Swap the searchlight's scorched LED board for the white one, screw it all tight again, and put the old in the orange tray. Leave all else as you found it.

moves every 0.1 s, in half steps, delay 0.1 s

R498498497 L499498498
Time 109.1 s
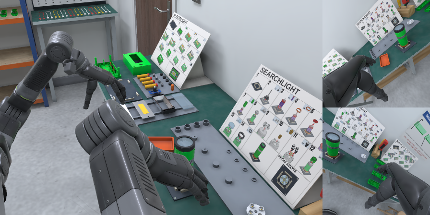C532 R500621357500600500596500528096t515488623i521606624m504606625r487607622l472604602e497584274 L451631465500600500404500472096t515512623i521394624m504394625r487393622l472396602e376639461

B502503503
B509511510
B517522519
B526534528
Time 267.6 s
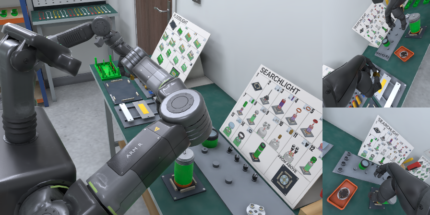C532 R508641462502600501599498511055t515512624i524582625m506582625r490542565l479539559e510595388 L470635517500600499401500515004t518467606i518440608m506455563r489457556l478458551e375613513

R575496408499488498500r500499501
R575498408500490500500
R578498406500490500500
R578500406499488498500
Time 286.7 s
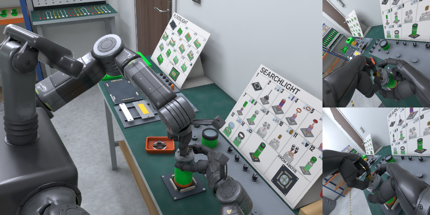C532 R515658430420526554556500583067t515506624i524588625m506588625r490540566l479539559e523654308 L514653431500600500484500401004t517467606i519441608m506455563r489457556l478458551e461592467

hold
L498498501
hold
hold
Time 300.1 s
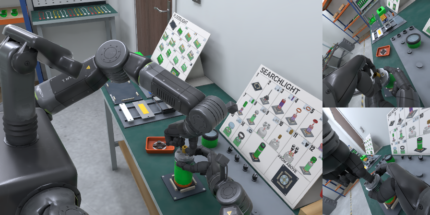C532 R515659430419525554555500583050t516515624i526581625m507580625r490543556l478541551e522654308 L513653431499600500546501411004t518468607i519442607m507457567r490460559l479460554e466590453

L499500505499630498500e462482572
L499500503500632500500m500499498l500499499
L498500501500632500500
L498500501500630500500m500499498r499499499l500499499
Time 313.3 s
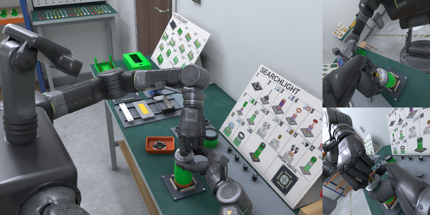C532 R515659430419525554555500583050t516515624i525582625m507580625r490543556l478541551e522654308 L514653431499600500515501599005t516467606i518439608m506455563r490457556l478458550e456625487

Rt496549479 L498496501501460497500t501503500i500497500
L499498503502414499500t500503500i499497500e445490557
L499498505500390500500i500498500
L498496504499388498500t500501500m500501505r500502503l500502504e434460557
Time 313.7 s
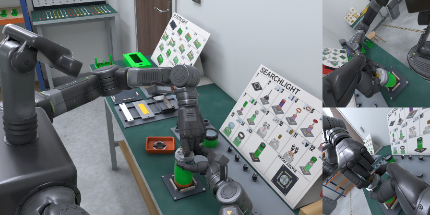C532 R515659430419525554555500583050t516515624i525581625m507580625r490543556l478541551e522654308 L514653431499600501468499595010t516471606i518436608m506455563r490457556l478458550e448623496

L498498501499394498500t501500500i500499500m500501506r500503504l501503504
L498498501501400497500t501500500m500500506r500502507l500501504e461442524
L498498501499404498500m500500506r500500504l500500502
L498496501499404498500m500500505r500500503l500500502e494432490
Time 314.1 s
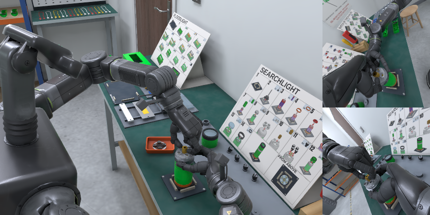C532 R515659430419525554556501583050t516515624i525581625m507580625r490543556l478541551e522654308 L514653432500600501414499552011t517471606i518435608m506456570r490459562l478460555e440613501

L498498501499402498500m500501504r500500502
L497498499500396500500r500500502l500500502
L497500499500388500500m500500501r500500502e547448443
L498498501500382500500m500500501r500500502l501500502
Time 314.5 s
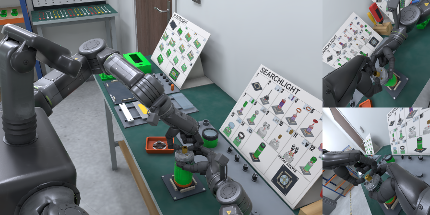C532 R515659430420525554556501583050t516515624i525581625m507580625r490543556l478541551e522654308 L513653432499600500400499492010t517471606i518435608m506457573r490459564l478460557e442604497

L498498501500380500500
L497500499500378500500e568474407
L496500498501378502500l500500501e557456393
L496498498501378502500e542448392
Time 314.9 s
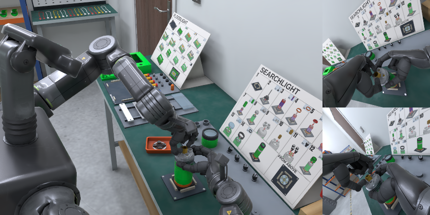C532 R515659430419525554556500583050t516515624i525581625m507580625r490543556l478541551e522654308 L513653432500600499447500415010t517471606i518435608m506457574r490459566l479460558e457594476

L497498499501378502500
L497496499501378502500
L497502499499380503500t501499500i500501500l501501501e536524436
L497502499498398501500t501500500i500505500e521502443
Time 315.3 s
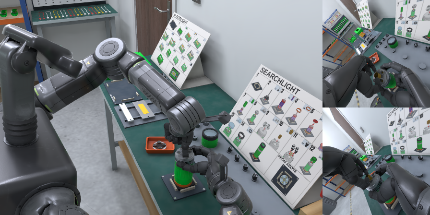C532 R515659430419525554556501583050t515515624i525582625m507580625r490543556l478541551e522654308 L513653431500600500519500402010t517471606i518435608m506457574r490459566l478460559e463592463

L499498498500420500500e510490452
L497496499500434500500i500505500e505488462
L498500501500440500500t500499500i500501500e500480458
L499500503500458500500t500496499i500502498m500500499r500500499l500500499e496476463
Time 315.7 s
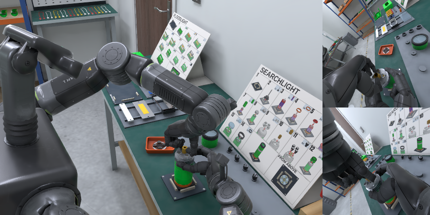C532 R515659430419525554556501583050t516515624i525582625m507580625r490543556l478541551e522654308 L513653431500600500572500431008t518471606i518440608m506457574r490460566l479461560e466591451

Lt500493498i501504497m500500497r500500497l500500497
Lt501492497i501506497l501500497
Lt501493497m500500497r500500497
Lt501491496i501505498m500500497r500500497l501499497
L497498502500518500500m500500497e498500508
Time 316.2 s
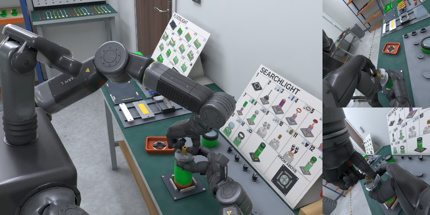C532 R515659430419525554556501583050t516515624i525582625m507580625r490543556l478541551e522654308 L513653431500600500578500437004t517469606i519442606m506457571r490460563l479461557e466589448

Rt498549480 L496500505498564501500t501492496m500500497r500500497e499514540
L496500505498606501500m500500497r500499497l500500498e492526575
L497500507499624498500m500500497l500500498e487532590
L499500505499626498500m500500497r500499497l500500498
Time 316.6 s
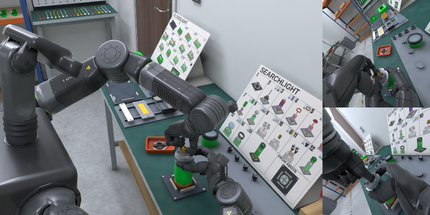C532 R515659430419525554556500583050t516515624i525582625m507580625r490543556l478541551e522654308 L513653431499600500549500413004t519468607i519442606m506457567r490460560l479460554e465591455

L498500504500630500500
L499498503500632500500t499493496m500499498r500499498l500499499
L499498503500630500500
L499500503499628498500e439510596
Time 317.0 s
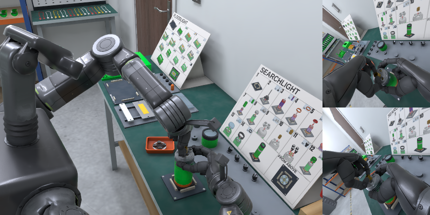C532 R515659430419525554556500583050t516515624i525582625m507580625r490543556l478541551e522654308 L513653432499600500464500407004t519467606i519441606m506456564r490459557l479460552e459592471

L498500501499628498500i501507497m500499499r499499499l500499499
L497498499499626498500e432534593
L497498499500618500500
L497500499499612498500
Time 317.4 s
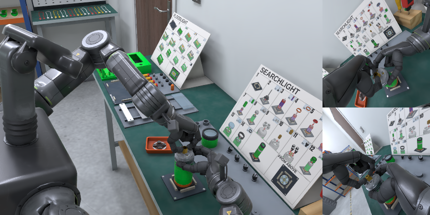C532 R515659430419525554556500583050t516515624i525581625m507580625r490543556l478541551e522654308 L514653432499600500403499476004t519467606i518440607m506455563r490457556l478458551e444597493

L496500498499606498500t498495497
L495500499499600498500
L496500498499598498500
L497500499499596498500
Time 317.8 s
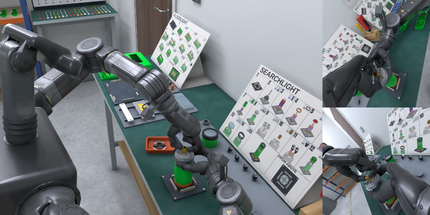C532 R515659430419525554555500583050t516515624i525581625m507580625r490543556l478541551e522654308 L514653431499600501411498546004t518466606i518440607m506455563r490457556l478458551e440608500

L497498499499594498500e531594493
L495500499499602498500e550610474
L496500500499612498500
L496500500499610498500
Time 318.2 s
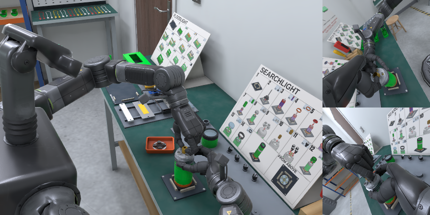C532 R515659430419525554555500583050t516515624i525581625m507580625r490543556l478541551e522654308 L514653431500600500459500591004t517466606i518440607m506455563r490457556l478458551e448625495

L495500499500592500500
L496498500500562500500t500497499i501505498e537492461
L496498500502532499500t500499500i500501500
L497496502t500501500i500499500
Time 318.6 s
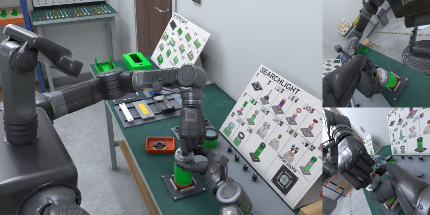C532 R515659430419525554555500583050t516515624i525582625m507580625r490543556l478541551e522654308 L514653431500600499514501599004t517467606i518440607m506455563r490457556l478458551e456625488

L497496502t501502500i500498500
L498496501502480499500t501502500i500497500
L499498503502438499500t500503500i499497500
L499498505500404500500t500503499e439490561
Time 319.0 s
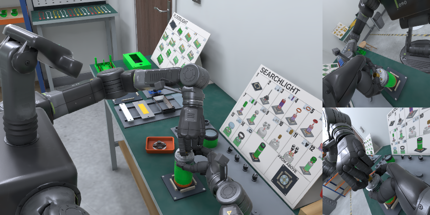C532 R515659430419525554556500583050t516515624i525582625m507580625r490543556l478541551e522654308 L514653431500600501507499600008t517469606i518438608m506455563r490457556l478458551e453625491

L499498505499388498500t500502500i500498500m500501502r500501502l500501501
L498496501499390498500i500499500m500501506r500501504l500501504
L498498501499394498500m500502507l500501503
L498498501499398498500m500501507r500501506l501501505
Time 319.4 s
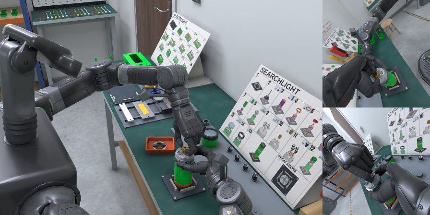C532 R515659430420525554556500583050t516515624i525582625m507580625r490543556l478541551e522654308 L514653431499600501437499578011t517471606i518435608m506456566r490459559l478459553e442619500

L498498501499400498500m500500506
L497498499499402498500r500501505l500500503e512476488
L497498499499398498500l500500502
L498500501499390498500
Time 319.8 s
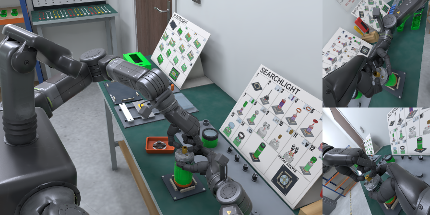C532 R515659430420525554556500583050t516515624i525582625m507580625r490543556l478541551e522654308 L514653432499600501402499520011t517471606i518435608m506456573r490460564l478460557e443613498

L500498500500386500500r500500501e556450438
L499498498500384500500l501500501e560446426
L497498499501386502500e560446414
L495500499501386502500t500498500i500502500m500500501l501501501e551432406
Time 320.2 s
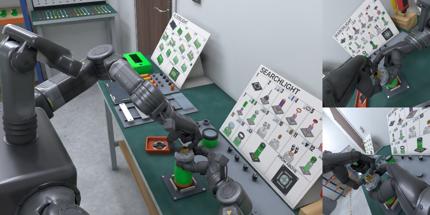C532 R515659430419525554556500583050t516515624i525582625m507580625r490543556l478541551e522654308 L514653432500600499417500445011t517471606i518435608m506456574r490460566l478460559e454604485

L497500499501386502500t500495500i500505500e538414393
L497498499501388502500e532432399
L497498499501420502500i501505500
L497498502501462502500t501501499i500501499
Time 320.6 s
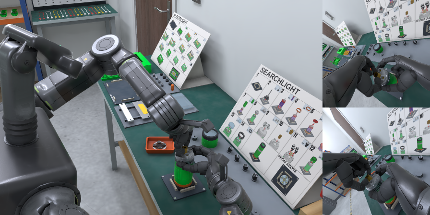C532 R515659430420525554556500583050t516515624i525582625m507580625r490543556l478541551e522654308 L513653431500600500478500402005t517468607i518439608m506456574r490460566l479461559e461592467

Lt501498498i500502498m500500498r500500498l500499499
L499498503500500500500t502495497i501504497m500500497r500500497l500500497
L500498500m500500497l501500497
L502498499500516500500t501493497i501506498m500500497r500500497l501500497e489482502
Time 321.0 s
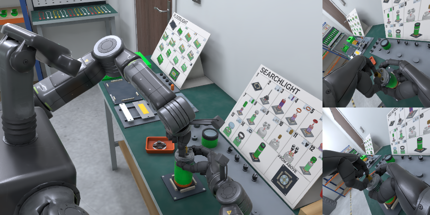C532 R515659430420525554556500583050t516515624i525582625m507580625r490543556l478541551e522654308 L513653431500600500486500401004t517468606i518441606m507456572r490460564l479461558e461592466

L503498501499556498500t501493497m500500497r500500497e470466523
L503498501497592499500i501507497m500500497l500500498
L503498501498612501500t501493497m500500497r500500497l500500498
L503500501500612500500m500500497l500499498
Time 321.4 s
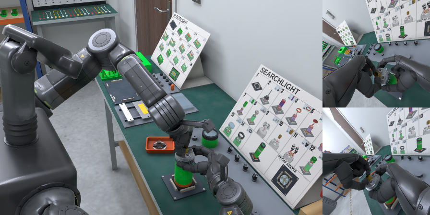C532 R515659429420525554556500583050t516515624i525581625m507580625r490543556l478541551e522654308 L514653431500600500446500416003t517467606i518441607m507456569r490460561l479461555e454588476

L502500499500612500500m500500497r500499497l500499498
L501500497498612501500
L501500497498610501500m500500497r500499498l500499498e447544574
L499500498499600498500
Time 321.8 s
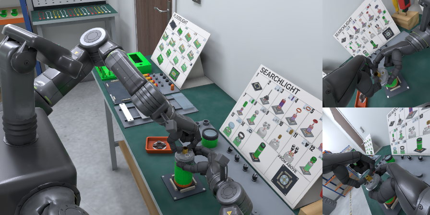C532 R515659429420525554556500583050t516515624i525581625m507580625r490543556l478541551e522654308 L514653432499600500402499479003t517467606i518441607m507456565r490459558l479460552e443596493

L498498497499582498500
L498498497500560500500m500499499r500499499l500499499
L497498495498532501500
L497498495498512501500
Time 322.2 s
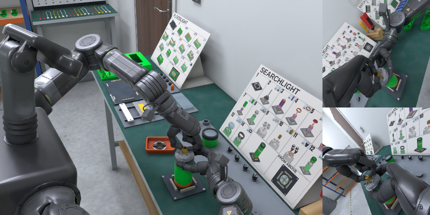C532 R515659430419525554556500583050t516515624i525581625m507580625r490543556l478541551e522654308 L515653432500600500404500528003t517466606i518441608m507456563r490459557l478459551e439602498

Li502508496r499498499
hold
Rt499550480 L498498501500500500500
hold
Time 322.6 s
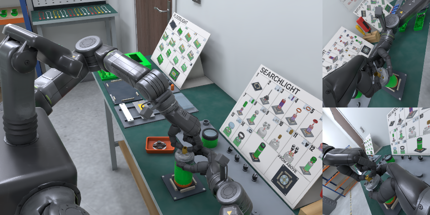C532 R515659430419525554556500583050t516515624i525581625m507580625r490543556l478541551e522654308 L515653432500600500406501533003t517466606i519441608m507455563r490457556l478458551e439603499

hold
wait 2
L498498501500500500500
hold
hold
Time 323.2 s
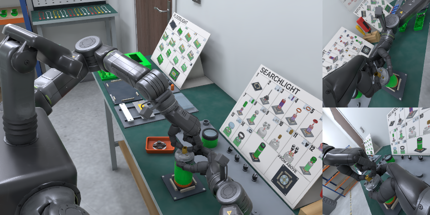C532 R515659430420525554556500583050t516515624i525581625m507580625r490543556l478541551e522654308 L515653432501600500406501533003t517466606i519441608m507455563r489457556l478458551e438603499

hold
R502508499t500545484i497475495m500479494 Lt501495498
R502504499t498522496i498489499m500490498 Lt500498499i500503498
R502500499t500499500i500501500m500500501 Lt500501500i500499500
R502498499m500501500 L497496499
Rt500499500i500502500m500502500 L495490496t500502500i500498500
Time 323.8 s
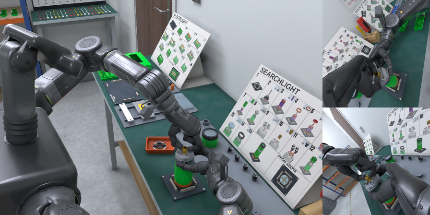C532 R516659430420526554556500583055t517512624i525582626m507581626r490543556l478541551e522654308 L515653432501600500406501533005t517468606i519440608m507455563r489457556l478458551e438603499

Rt499500499i500502500m500502499 L494480494501498502500t500503500i500498500
R497496499t499498499i500504500m500504499 L494466494501496502500t500505501i500496500
R499496498t499491500i499509500m500509500r500498504l500500503 L497458502501492502500t500504500i499495500m500501505r500502504l501502504
R511492491t499492500i499507500r500499503l500499503 L491452524500478500500m500502507l500501503
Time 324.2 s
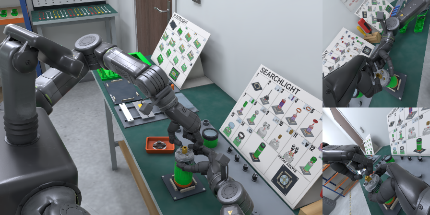C532 R516658429420526554556500583059t516510624i525585626m507584625r490543556l478541551e522654308 L514648431500600500405500531010t517471607i519437608m507455563r489457556l478458551e439601498

R525486483t499496501i499503500m500503500r500498507l501498506 L485452544498464501500m500501509r500502507l501502506
R536478474t500501501i499498500m499498500r500499504l500498504 L480462556500460500500i499499500r500500504
R539474472i500496500r500500504l500500503 L479478555500464500500m500499504r500500504l500501502e467480511
R539468472t500502500i500497500r500500502l500500502 L482490548500474500500l500500502e471488510
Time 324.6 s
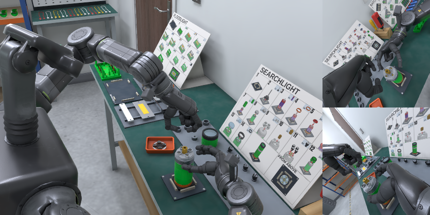C532 R522656426420526554556500583069t515505625i524590626m506588626r490541562l478539557e522653306 L512640440500600500400500509013t517473606i518434608m507457572r490459563l479460557e434595499

R535460476r500500502 L487492536500482500500r500500502e476492510
R521454485r500500502 L492496521m500500501r500500502l501501502
R509456495r500500502l500500501 Ll501500501
R497470499r500499501 Lr500501501l501500501
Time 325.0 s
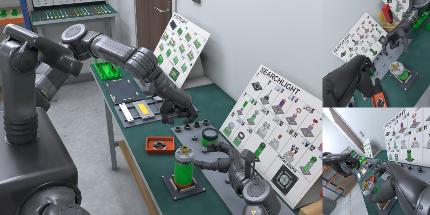C532 R528647421420526554556500583066t515506624i524587626m506587626r490541565l478539559e522649304 L510639446500600499400500498013t517473606i517433608m507456574r490459565l479461559e428594501

Rr500499501
Ll500500501
hold
R498498501
Lt500501501i500499502m500500501
Lt501506509i499491511m499499512r500501505l501501501
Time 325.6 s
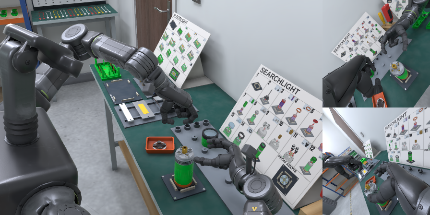C532 R528646421420526554556500583066t515506624i524587626m506587626r490540566l478540559e523648304 L510639446500600500400500498013t517473606i517433608m507456574r490460566l478461560e428594501

Lt501520517i500477517m498490532r500499525l502503513
Lt500531516i501469514m497461547r498473551l499491538
Lt498531508i504475506m498441538r495447551l493459547
Lt497521501m500455519r497436529l491435529
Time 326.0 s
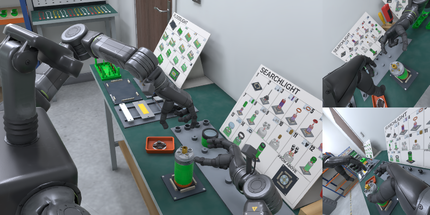C532 R528646422420526554556500583066t515506624i524587626m506587626r490540566l478540559e523648304 L510639446500600500400500498075t518502625i518401626m504423623r488439616l478453598e428594501

Li503493499m500474502r500463508l494445506
Lm500489499r502480498l499474495
Lr501492498l500490495
hold
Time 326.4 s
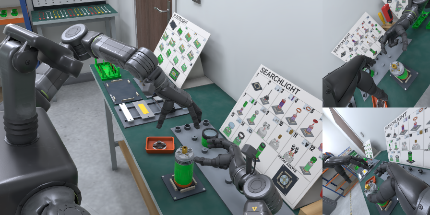C532 R528646422420526554556500583066t515506624i524587626m506587626r490540566l478540559e523648304 L510639446500600500400500498096t515512623i521395624m504395625r488396623l472399604e428594501

Lt500501500l500496498
Lm500499500
hold
Rt500499500i500501500m500499499
Rt500495500i498506500m499484494
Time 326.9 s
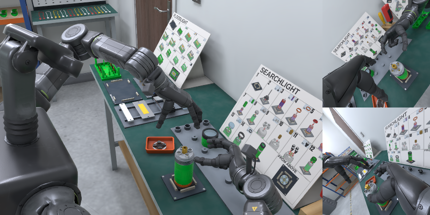C532 R528646422420526554556500583066t515506624i524588626m506587625r490540566l478540559e523648304 L510639446500600500400500498096t515513623i521395624m504394625r487393622l472395602e428594501

Rt500488500i495513500m499466479
Rt500484499i493516498m500461461
Rt500486499i493512498m501473458
Rm501489470
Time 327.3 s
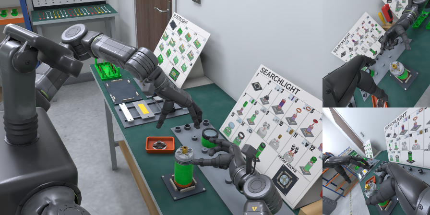C532 R528646422420526554556500583069t515490624i517604624m505546588r490540566l478540559e523648304 L510639446500600500400500498096t515513623i521395624m504394625r487393622l472395602e428594501

hold
hold
hold
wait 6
Rt500503501i500491502 L500506507486498499500t500495501i500507501m500504500r500504500l500502501
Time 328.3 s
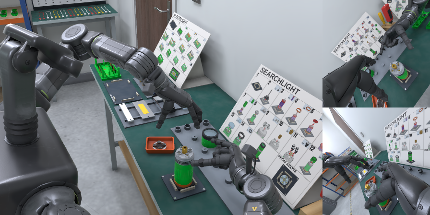C532 R528646422420526554556500583072t515488623i515606623m506543575r490540566l478540559e523648304 L510639446500600500400500498096t515513623i521395624m504394625r487393622l472395602e428594501

Rt500509502i500485502 L502514515471498499500t500489501i500512501m500509500r500509500l501506503
Rt500511501i500483497 L503520520462500500500t500486501i500514500m500512500r500512500l501508504
Rt500512501i500488493 L501518518461500501500t500488501i500510500m500512500r500512500
Rt500509498i500489485 L501514513460500499500m500505500r500505500l500505502
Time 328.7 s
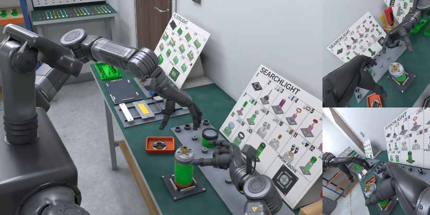C532 R528646422420526554556500583053t515497625i515588624m506543575r490540566l478540559e523648304 L511642448500598481400499498081t515502624i521408625m504404625r487404622l473402605e424603507

Rt500509493i501489486 L500514512461500498500m500505500r500505500l500506503
Rt500511486i501490490 L500514512461500498500t499499498m500504500r500503500
R497496499499500498500t500511484i501490496 L500514512462500500500t500495500i500506500m500506500
R498482501494496487500t501510488i501494499 L502512511462500500500t500501500i501500500m500502500e478542514
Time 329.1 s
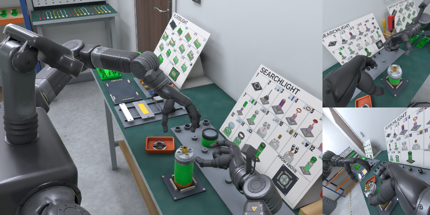C532 R528646422420526554556500583033t516511615i516575608m506543575r490540566l478540559e523648304 L511645449501589455400500498069t515496625i521412625m504411625r488410622l473408608e418614511

R498468501491492473500t501511494i501495500 L502514511462500500500t500491500i500504500m500503500
R497462502486490466500t501511498i500495500 L501514509462500500500t500501499i500497500m500499500
R495466503485490464500t500506500i500499500 L501516509462500500500
R491468505485488464500t500504498i501493497m500500498r500500499l501500499 L500516504462500500500
